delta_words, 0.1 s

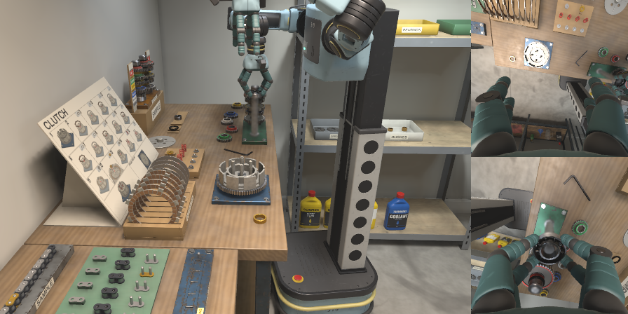R 67 385 1375, 0 100 0, -97 0 -25, 29, tips 19 -22 129, 19 23 130, -19 24 130, -19 -24 130. L 25 175 1058, 0 100 0, -11 0 99, 112, tips 19 66 131, 19 -66 131, -19 -66 131, -19 66 131. Base. Camera 561, 0 42 91, 100 0 0

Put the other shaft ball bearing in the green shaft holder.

R down 6 away 1 tipaway 1 tipleft 1 close 15t498534482i502448457m502447455r502552456 B500500500
